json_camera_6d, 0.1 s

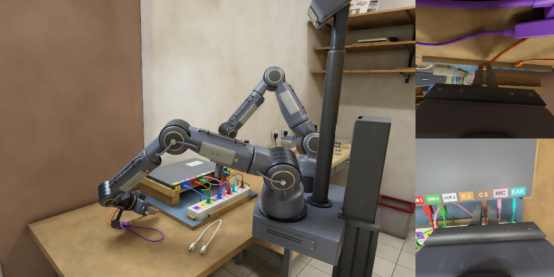R 51 171 1274, -18 91 36, 69 -15 71, 12. L -221 287 1051, 49 46 74, -77 -17 61, 8. Base. Camera 543, 2 -98 -21
{"right": {"position": [0.051, 0.171, 1.274], "rotation": [-0.705, -0.376, 0.601, 0.686, -0.149, 0.712], "gripper": 0.012}, "left": {"position": [-0.221, 0.287, 1.051], "rotation": [-0.406, 0.873, -0.271, -0.771, -0.168, 0.614], "gripper": 0.008}, "base": [0.000, 0.000, 0.000]}

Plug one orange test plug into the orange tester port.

{"right": {"position": [0.050, 0.172, 1.276], "rotation": [-0.706, -0.376, 0.601, 0.686, -0.150, 0.712], "gripper": 0.027}, "left": {"position": [-0.220, 0.238, 1.043], "rotation": [-0.563, 0.810, -0.162, -0.637, -0.301, 0.709], "gripper": 0.000}, "base": [0.000, 0.000, 0.000]}
